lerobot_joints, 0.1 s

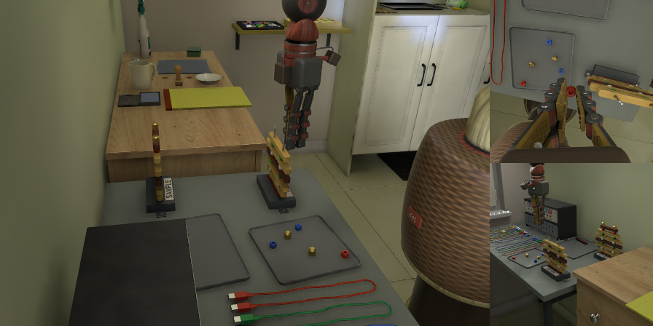R joints 5 1 34 103 0 42 -25, 505 -37 1008, 0 0 -100, 34 -94 0, 12. Torso joints 252. Base. Camera 735 781 1384, -14 -88 -46, -99 14 3
{"j1.pos": 4.7, "j2.pos": 0.8, "j3.pos": 34.3, "j4.pos": 102.9, "j5.pos": 0.4, "j6.pos": 42.0, "j7.pos": -25.0, "grip.pos": 9, "t1.pos": 252.2, "forward.pos": 0.0, "left.pos": 0.0, "turn_left.pos": 0.0}

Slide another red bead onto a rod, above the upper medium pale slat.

{"j1.pos": 9.9, "j2.pos": 0.6, "j3.pos": 33.5, "j4.pos": 102.4, "j5.pos": 0.0, "j6.pos": 43.7, "j7.pos": -20.0, "grip.pos": 0, "t1.pos": 252.2, "forward.pos": 0.1, "left.pos": 0.0, "turn_left.pos": 0.0}
